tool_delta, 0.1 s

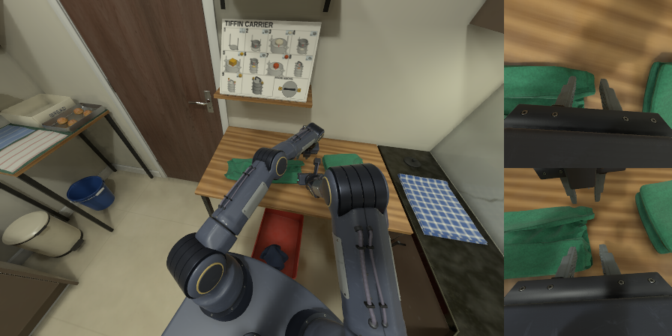R 268 659 529, 7 64 77, 100 -4 -6, 37. L 278 661 660, 5 95 29, 100 -4 -6, 38. Base. Head 29 49. Camera 719, 0 75 66, 100 0 0

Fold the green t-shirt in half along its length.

R495500498501500501500 L498500503503503501503 B500500500 E501500
